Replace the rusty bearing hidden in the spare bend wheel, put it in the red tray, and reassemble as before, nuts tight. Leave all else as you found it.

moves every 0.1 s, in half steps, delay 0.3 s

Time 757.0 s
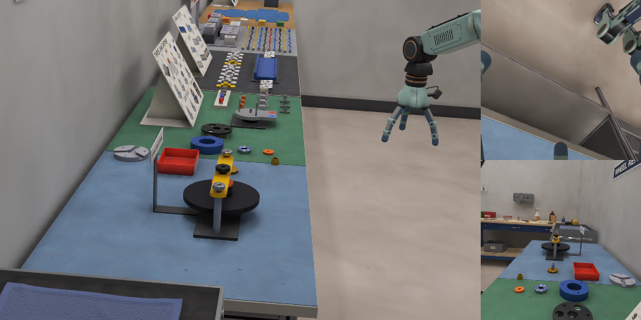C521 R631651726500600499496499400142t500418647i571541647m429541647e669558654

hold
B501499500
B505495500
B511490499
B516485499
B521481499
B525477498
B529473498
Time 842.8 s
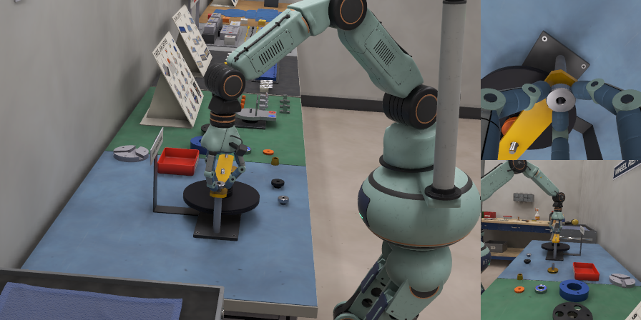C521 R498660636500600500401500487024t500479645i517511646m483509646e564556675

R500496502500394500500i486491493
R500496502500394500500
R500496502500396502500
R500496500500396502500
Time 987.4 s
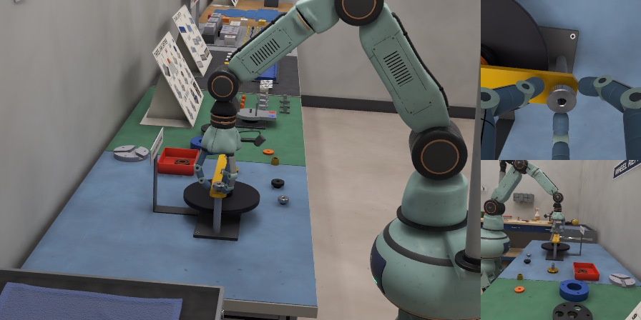C521 R499660636500600500464500407040t500472647i524514646m476514646e567544624

R500500500500390500500t500504500i495497500m505497500
R500500500500394500500t500504499i495497498m505497498
R500500500500420500500t500508496i490494495m511494495
R500500500500450500500t500512494i485491492m517492491
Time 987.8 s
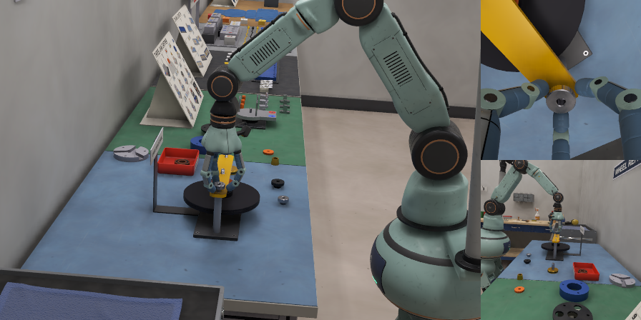C521 R498660636500600500545500410031t500478647i521512647m480512647e566544624

R500500500500476500500t500510495i488493494m514493493
Rt500508497i491494496m511495495
Rt500507497
hold
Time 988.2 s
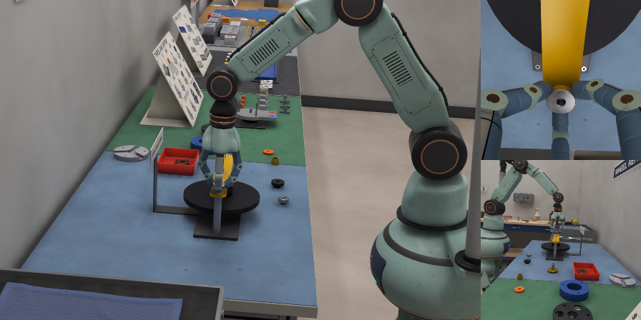C521 R498660636500600500587499452024t500480646i517510646m482510646e566544624

R502498500500506500500
R502498500500544500500
R500500500500586500500
R500500500500606500500t500509496i490496495m511494494
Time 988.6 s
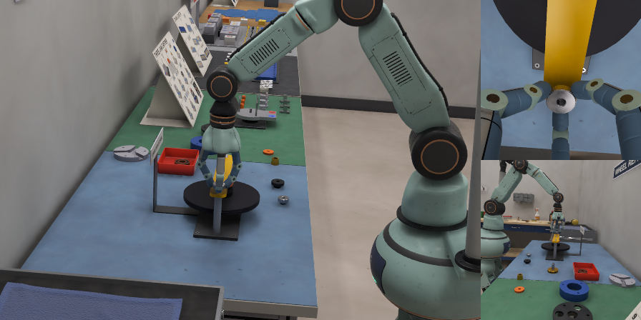C521 R498660636500600500589499454024t500480646i517510646m482510646e566544624

R500498500500608500500t500510495i488495494m513492493
R500500500500610500500t500511495i486494493m514491493
R502500500498608500500i485493493m514491492
R502498500498608500500t500511495m514490492
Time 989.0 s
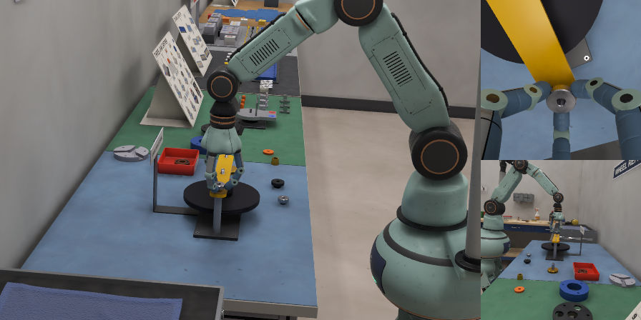C521 R498660636500600500545500411024t500480646i518509646m483511646e566544624

R500498500500608500500i485494493
R500498500500610500500
R500498500500610500500
R500500500498610500500
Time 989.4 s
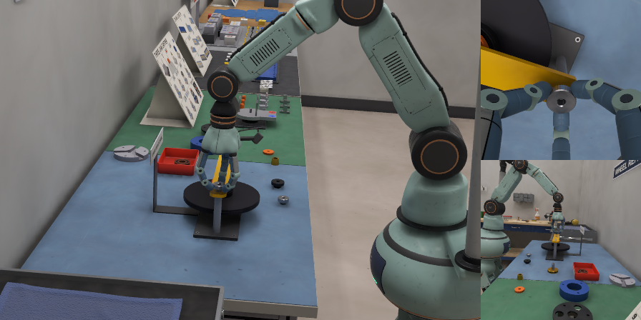C521 R498660636500600500466500406024t500481646i518509646m483510646e566544624

R500500500498610500500
R500498500500606500500
R500498500500608500500
R500500502498608500500
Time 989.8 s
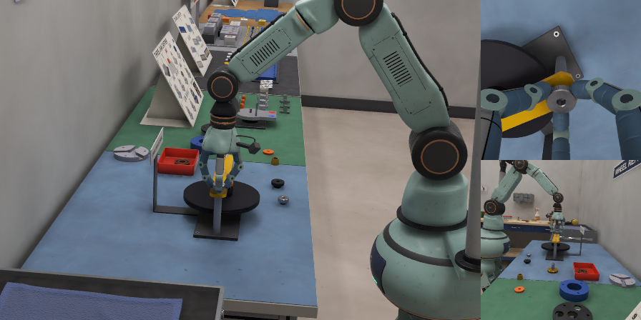C521 R498660636500600500408500460024t500481646i518510646m483510646e566544624

R500500502498610500500
R500498500500610500500
R500498500500608500500
R500500502500608500500
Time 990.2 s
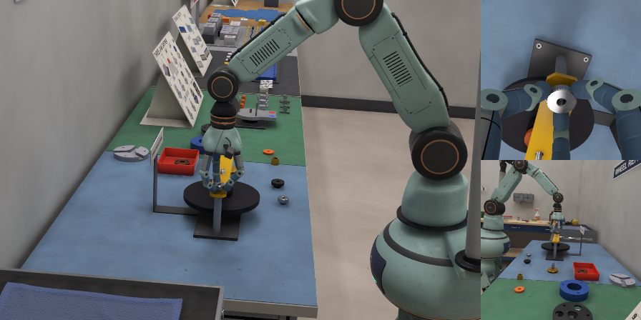C521 R499660636500600500408500539024t500481646i518510646m483510646e566544624

R500500502500608500500
R500498502500608500500
R500498502498608500500
R500500502498608500500
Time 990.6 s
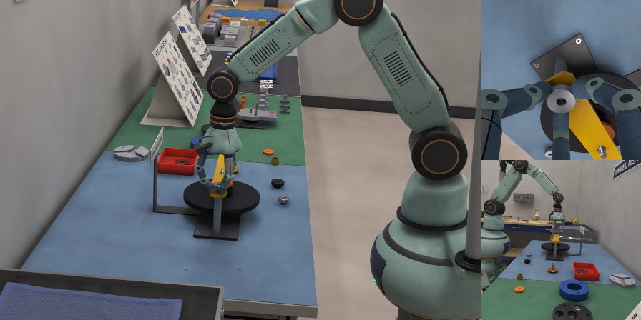C521 R498660636500600500465500594024t500480646i518509646m483510646e566544624

R500500502500610500500
R500498502500608500500
R500498500500608500500
R500500502500610500500
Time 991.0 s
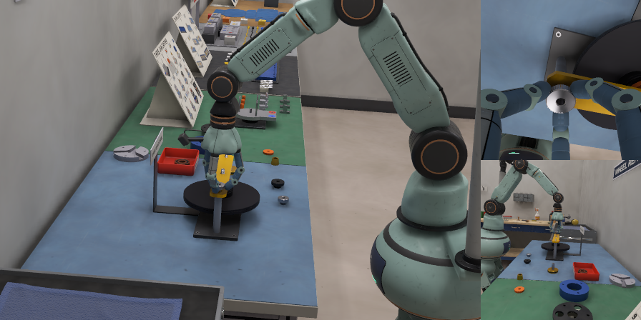C521 R498660636500600499544500590024t500480646i518509646m483510646e566544624

R500500502500600500500t500509496i488496495m510493495
R500498502500548500500t500503499i496499499m504497499
R500498500500490500500t500499500i501500500m499501500
R500500500500440500500t500497500i503501500m498502500
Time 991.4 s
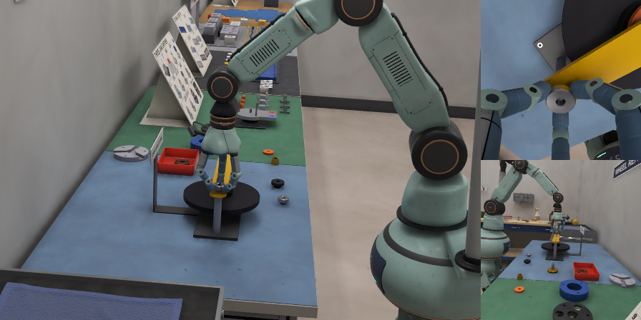C521 R498661636500600500595500530024t500480646i517509646m482510646e566544624

R500500500500410500500t500495500i505502500m497503500
R500500500502396500500t500494500i506503500m496504500
R500500500502396500500i504503500
R502500500500396500500
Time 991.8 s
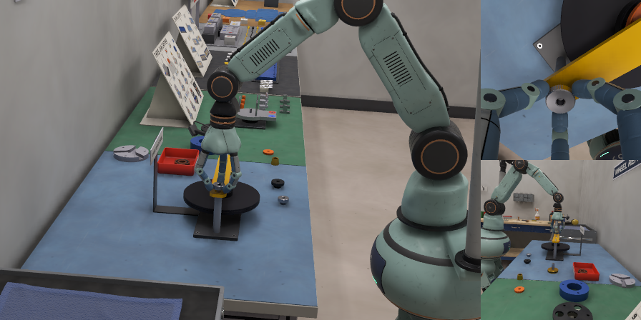C521 R498660636500600500589500546029t500477646i519511646m480511646e566544624

R502500500500394500500
R500500500500396500500
R498500500500394500500
R500500500500396500500
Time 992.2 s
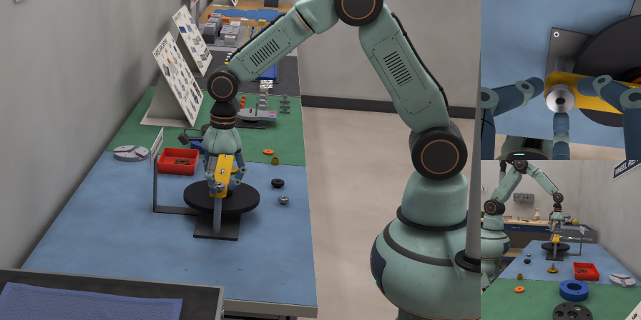C521 R499660636500600500531500595039t500472646i524514646m476514646e566544624

R500500500502398500500
R500500500502396500500
R500500500500394500500
R500500500500396500500
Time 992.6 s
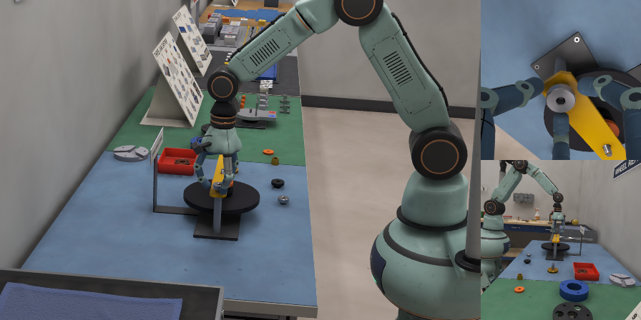C521 R499660636500600500454500589040t500472646i524514646m476514647e566544624

R500500500500396500500
R500500500500394500500
R500500500502396500500
R500500500502396500500
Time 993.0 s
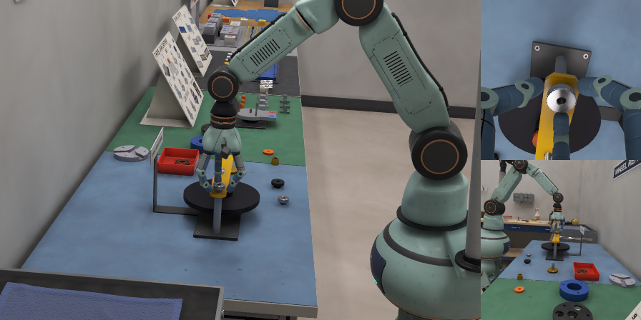C521 R498660636500600500405500530040t500472646i524514646m476514647e566544624

R500500500500396500500
R500500500500396500500
R500500500502394500500t500504500i497498500m504497500
R500500500502396500500
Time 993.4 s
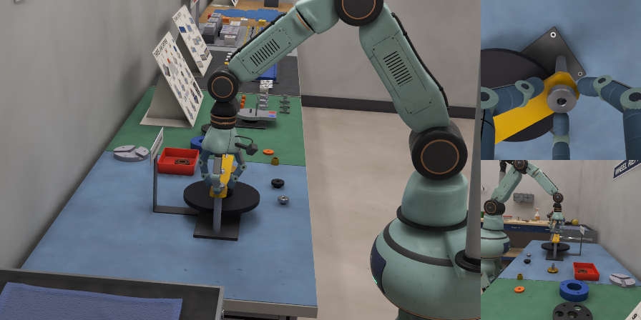C521 R499660636500600500411500454040t500472646i524514646m476514647e566544624

R500500500500396500500t500504500i497498500m504497500
R500500500500394500500t500504500i497498500m504498500
R500500500502400500500t500504500i497498500m504498500
R500500500502424500500t500504500i497498500m501500500
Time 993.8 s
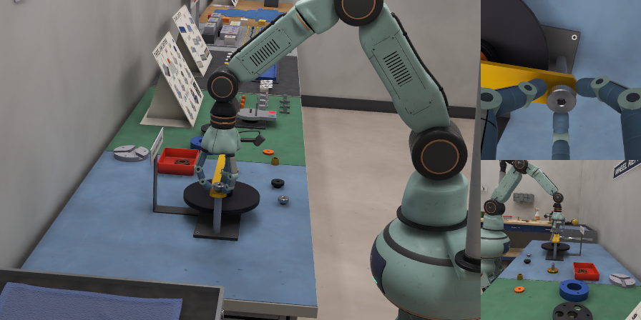C521 R498660636500600500469500405033t500476646i522512646m479512647e566544624

R500500500500452500500t500501500i499500500m503498499
R500500500500476500500t500505498i493496497m509495496
Rt500508496i490494495m513493494
Rm513494494
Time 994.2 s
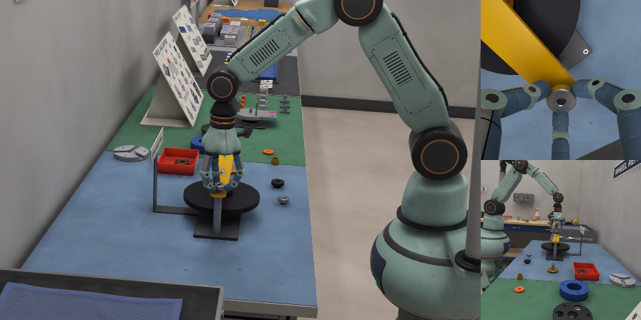C521 R498660636500600500532500405027t500479647i519511646m481511647e566544624

hold
R500500500500508500500t500509496i489493494m514493493
R500500500498546500500t500514493i483490490m520490489
R502500500498588500500i482489490m520489488
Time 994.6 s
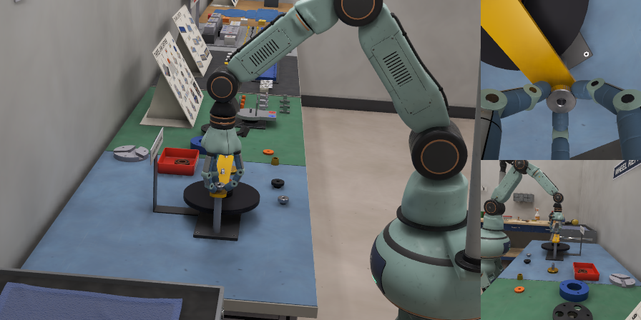C521 R498660636500600500539500408025t500480646i518510646m482510646e566544624

R502498502500606500500t500515493i480490489m520487488
R502498500500608500500t500517492i477489487m522485486
R502498500500610500500t500519490i474488484m525484483
R500498500498612500500t500520489i473487483m526483482
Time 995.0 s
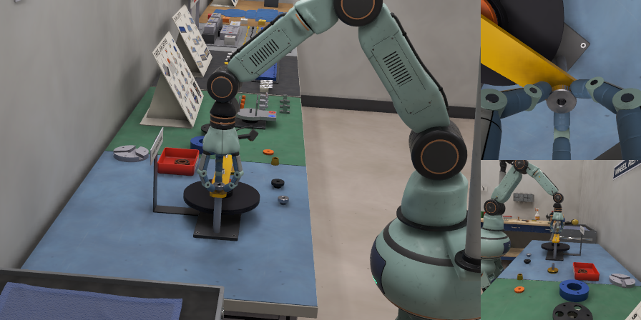C521 R498661636500600500495500400023t500481645i518509645m484511646e566544624

R500500500498612500500
R500498500500610500500
R500498500500612500500
R500498500498612500500
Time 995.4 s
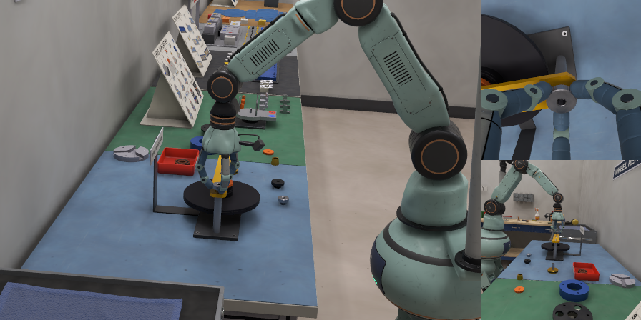C521 R498661636500600500423500436023t500481645i518509645m484510646e566544624

R500498500498612500500
R500498500500606500500
R500498500500588500500
R500498500498568500500
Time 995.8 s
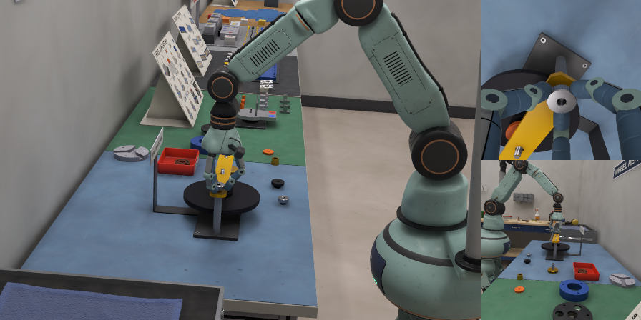C521 R499661636500600500401500513023t500481645i518509645m484510646e566544624

R500498500498558500500
R500498500500556500500t500515493i479492489m519486488
R500498500500554500500t500513494i480493490m517487489
R500498502500554500500
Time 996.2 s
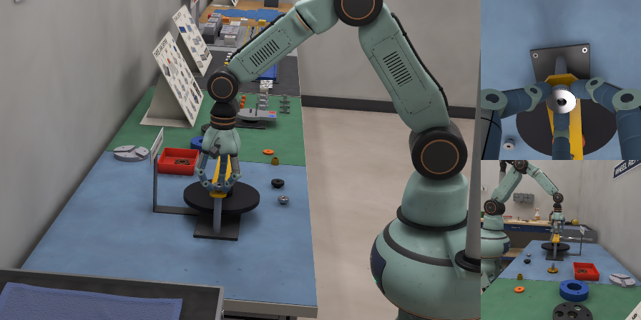C521 R499661636500600500427500568023t500481645i518509645m484510646e566544624

R500498502500556500500
R500500500500556500500t500515492i479492489m518486488
R500500500500556500500t500518491i477490487m521485486
R500498502500554500500t500514493i481492490m517488489
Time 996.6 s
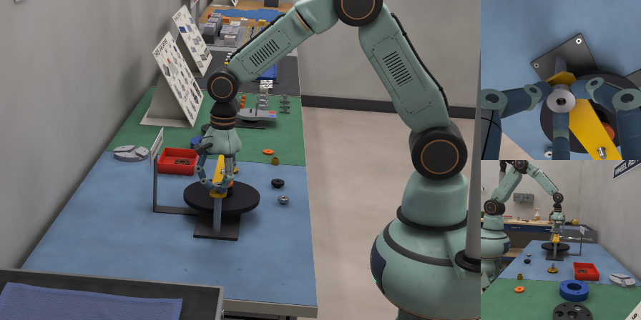C521 R498661636500600500460500592023t500480646i518509645m483510646e566544624

R500498502500554500500
R500498502500554502500t500516492i480492489m519487488
R500498500500556502500t500518491i477491487m521485486
R500498500500556500500t500520490i474490485m523483484
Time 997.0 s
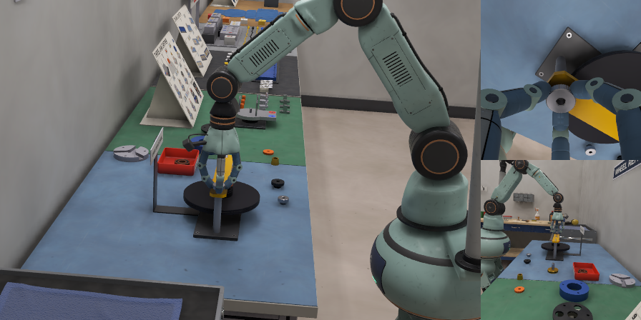C521 R498661636501600500501500600023t500480646i518509645m483509646e566544624

R500498502500556500500t500521488i473489483m524482482
R498498502500552500500i472490483
R500498502500540500500t500521489m523481483
R500498502500528500500
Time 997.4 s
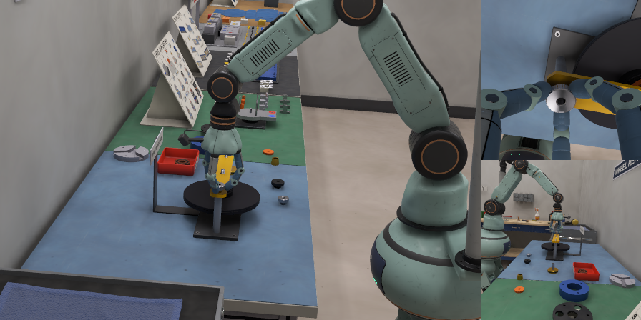C521 R499661636500600500541500591023t500480646i518508645m484510646e566544624

R500500500500500500500i471493483m521478483
hold
hold
hold
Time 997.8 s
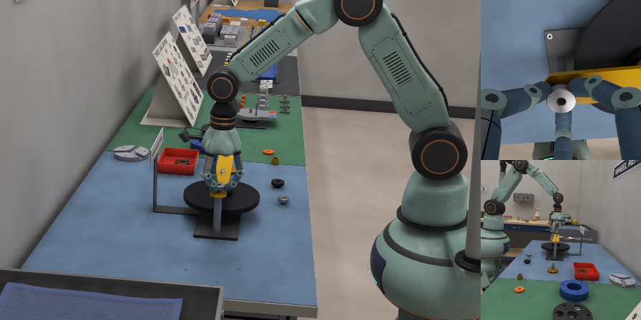C521 R498661636500600500563500578023t500481645i519506645m485512646e566544624

hold
Rt501520490i472492484m522479483
R500498502t500510496i486496494m511490494
R500496502t500499500i500500501m500500501
R500496500t500498500i502501500m498501500
Rt500496499i503503499m496502499
R500498500t500493500i505505500m492503499
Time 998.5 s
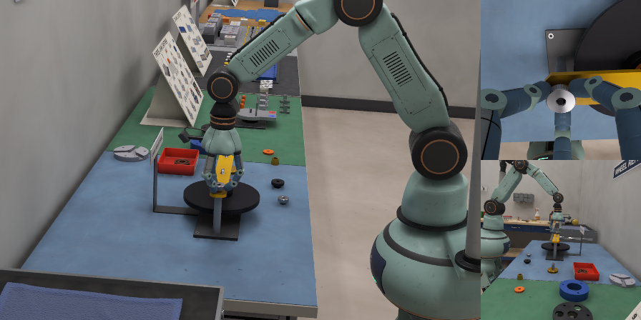C521 R498661636500600500559500581024t500480646i519507645m485512646e566544624

Rt500493501i505506501m492503500
Rt500496501m494501501
R500494500
R500480500
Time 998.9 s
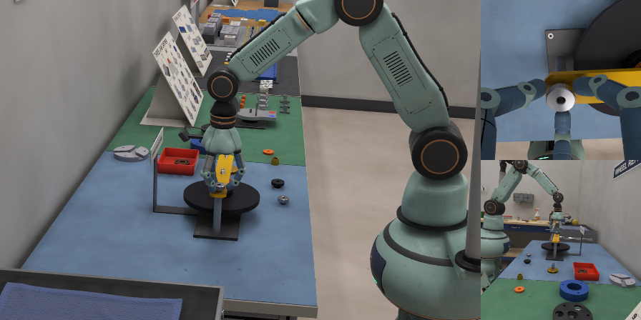C521 R498660636500600500559500581036t500474646i523510645m479514646e566544624

R505466505500494500500t500498500i501502500m499500500
R511460512500482500500
R522470526500468500500t500499500
R537490545500454500500
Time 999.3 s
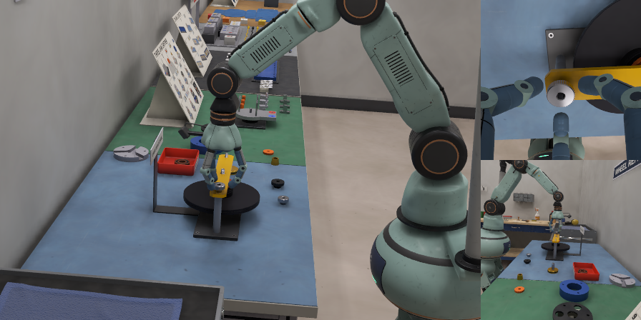C521 R499657636500600500559500581042t500471646i526514646m475515647e567544624

R549508561500446500500
R558520573502444500500
R565530578502444500500
R567534579502442498500
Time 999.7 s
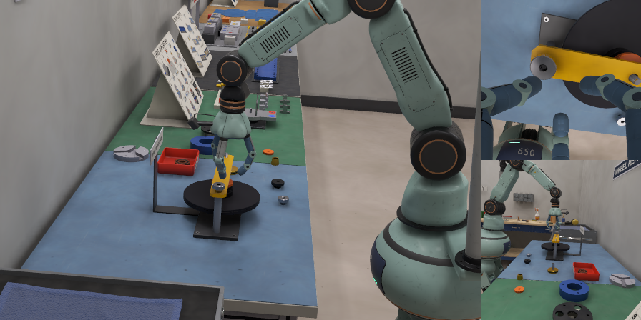C521 R505653643500600500534500594045t500470646i526515646m474515647e573540625

R565536579502442498500
R565540579502442500500
R563540578502442500500
R565542579502442500500
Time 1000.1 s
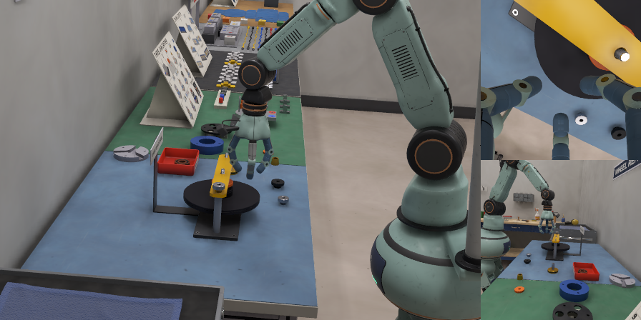C521 R519659660500600500492500600045t500470646i526515646m474515647e577539630

R560542575502442500500
R554542566502442500500
R545540553502442498500
R534540540502442498500
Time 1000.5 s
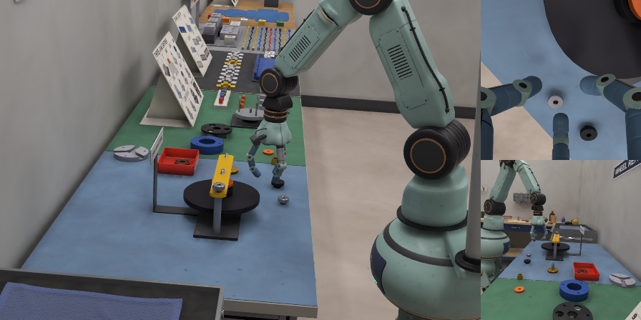C521 R533668677499600500451500587045t500470646i526515646m474515647e578540639

R520536526502448500500
R511528514502462500500
R505520505502476500500
hold
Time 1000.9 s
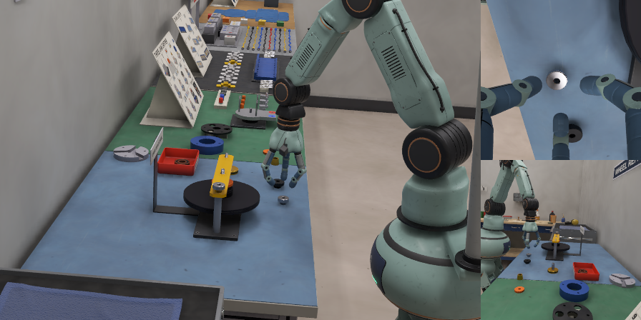C521 R542677687500600499419500559045t500470646i526515646m474515647e577544648

R500502498500498500500
hold
R500500500
R500504500t500502500i498499500m503499500
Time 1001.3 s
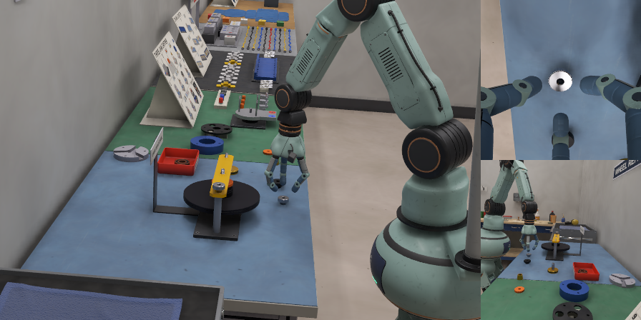C521 R543680688500600500411500546045t500470646i526515646m474515647e575546650

R500514500t500506499i493496498m508496498
R500526500t500502499i497498499m503498499
R500534500t500499501i501500501m498501501
R500532500t500497501m496502501
R500524500
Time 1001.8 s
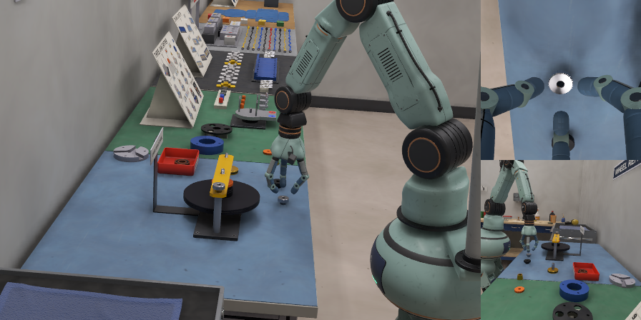C521 R543682688500600500411500546036t500473646i523513645m478513646e574547651

R500516500t500505500i496498500m504498500
R500512500
R500508500t500505500i495498500
Rt500505500i496498500m504497500
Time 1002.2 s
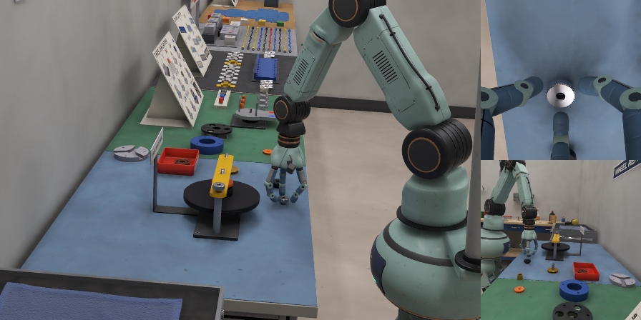C521 R543688688500600500411500546041t500471647i525514647m475514647e571550654

Rt500503500i498499500m502499500
Rt500504498i495497498m505497498
Rt500508496i489493495m510494495
Rt500508496i489493494m510494495
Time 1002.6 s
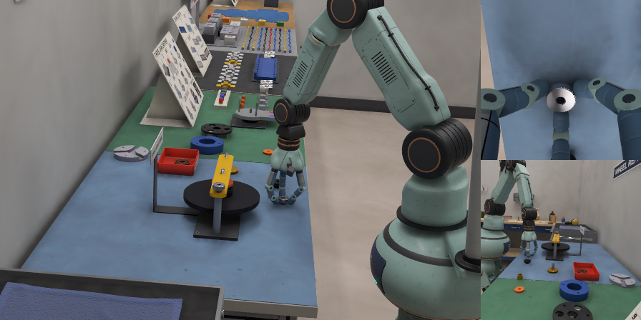C521 R543690688500600500411500546029t500478647i520512647m481511647e570551655

hold
R500492500
R500480500i491494496m509496496
R496464501500492500500
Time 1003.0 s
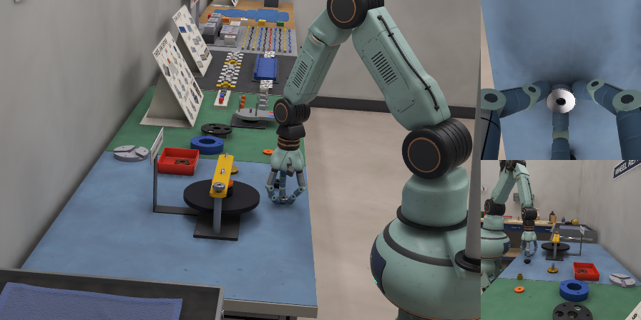C521 R543690688500600500411500546025t500479646i518511646m483510646e570551655

R488450503500476500500
R474442504500456500500t500509497i490492495m511495495
R462444505500432498500t500510496i488491494m513494494
R452448507502416498500t500511495i486490492m514493493
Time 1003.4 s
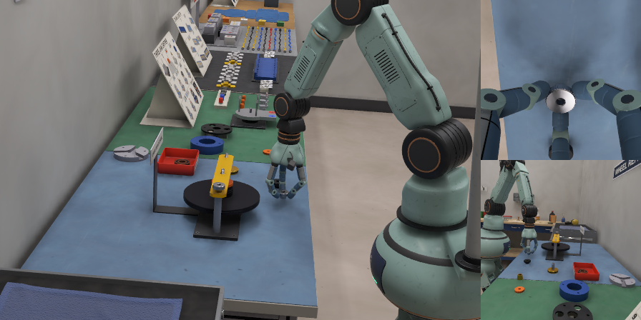C521 R542684689500600500409500542025t500479646i518511646m483510646e572549653

R447448510500410500500
R445450511500408500500
R445454509500410500500
R444454507500410500500
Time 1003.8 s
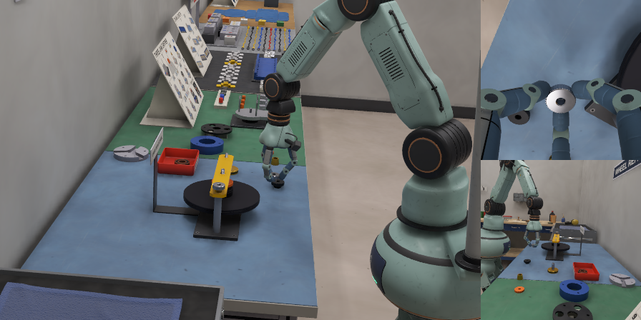C521 R533672690500600500400500490024t500480646i518510646m483510645e575545648

R445456509500410500500
R443456511500408500500
R441458509500410500500
R441462509500410502500
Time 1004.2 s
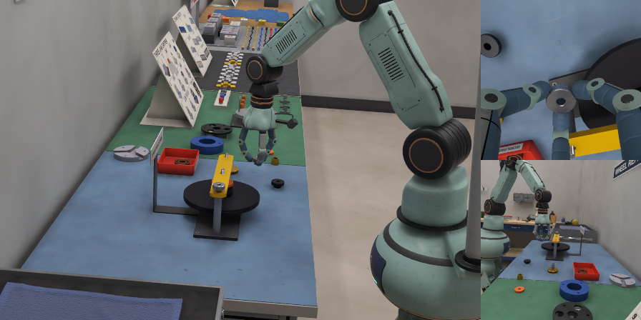C521 R521662692500600500429500430024t500480646i518510646m483510645e573545647

R445470509500408502500
R452482507502410500500
R463502507502410500500
R474516504500420500500
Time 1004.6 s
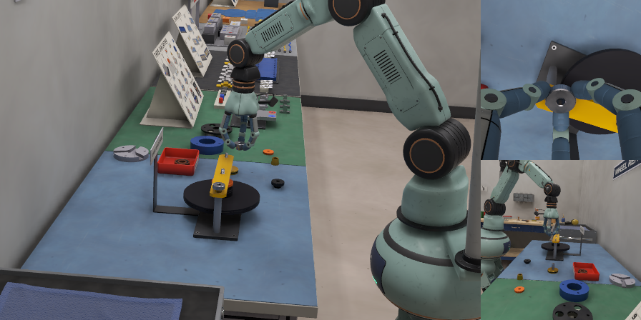C521 R509653694500600500489500401024t500480646i518510646m483510645e569548647

R488520503500440500500
R498514500500464502500
R502508500500484502500
hold
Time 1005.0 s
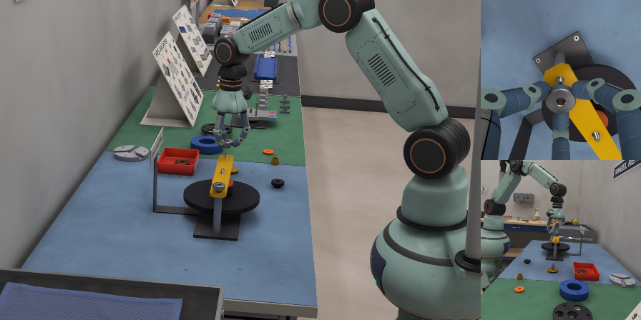C521 R502654695501600500549499413024t500480646i518510646m483510645e564552649

hold
hold
R500502500
R500504500
R500508500
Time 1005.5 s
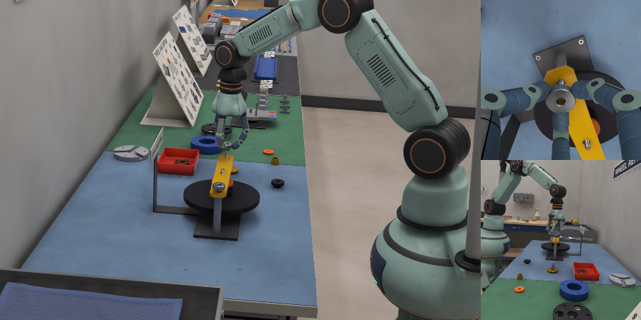C521 R502656695500600500559500419024t500480646i518510646m483510645e564553649

R500510500
R502510500
R502510500
R500510500
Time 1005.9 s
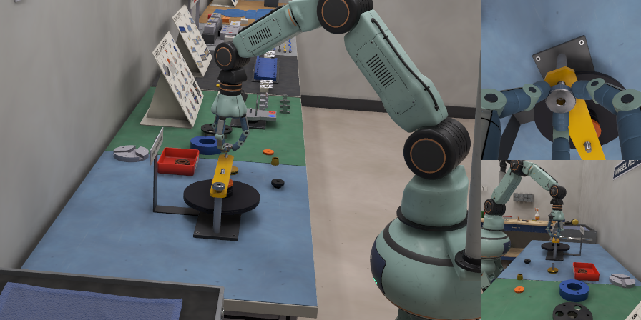C521 R502657695500600500559500419024t500480646i518510646m483510645e564553649

R498510500
R500506500
hold
hold
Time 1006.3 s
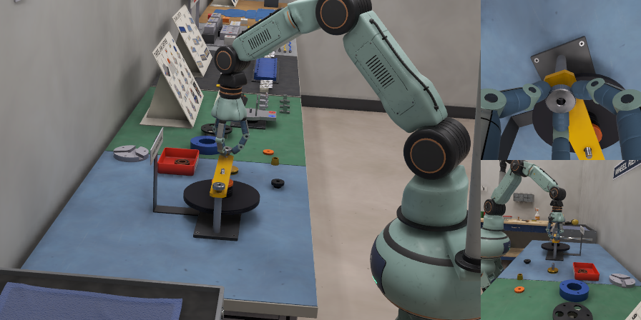C521 R502659695500600500559500419024t500480646i518510646m483510645e563554650

R500500502500544500500
R500500500500590500500
R500500500500608500500
R500500500498608500500
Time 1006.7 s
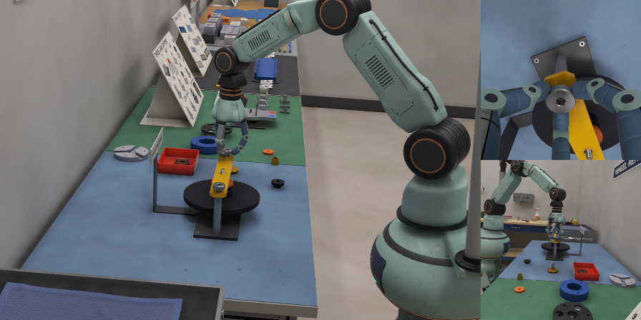C521 R502660695500600500556500417024t500480646i518510646m483510645e563554650

R500500500498608500500
R500500500500608500500
R500500500500606500500
R500500500498608500500
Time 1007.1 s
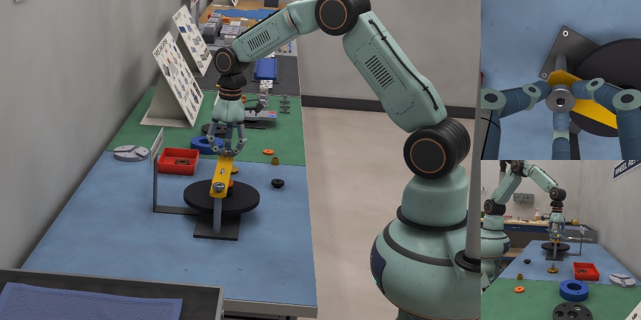C521 R502660695500600500479500402024t500479646i518510646m483510645e563554650

R502500500498608500500
R502500500500610500500
R500500500500610500500
R500500500500608500500
